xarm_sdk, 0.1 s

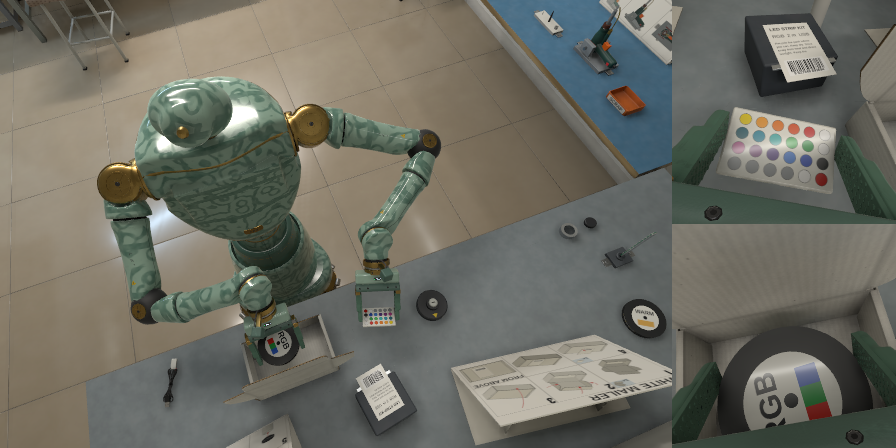R 541 -17 131, 64 2 -77, 3 -100 0, 103. L 544 253 138, 78 -25 -58, -31 -95 -1, 85. Base. Camera 785 111 1206, -45 11 -89, 33 94 -6
right.set_servo_cartesian([540.6, -17.4, 131.4, 179.9, -39.9, 1.7])
right.set_gripper_position(796)
left.set_servo_cartesian([543.6, 253.0, 138.3, -179.4, -54.6, -18.4])
left.set_gripper_position(654)
base.move(0.0, 0.0, 0.0)

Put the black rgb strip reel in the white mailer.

right.set_servo_cartesian([540.9, -16.4, 131.3, 179.8, -39.7, 1.8])
right.set_gripper_position(720)
left.set_servo_cartesian([543.9, 253.8, 137.8, -179.5, -54.6, -18.4])
left.set_gripper_position(578)
base.move(-0.1, -9.4, 0.1)
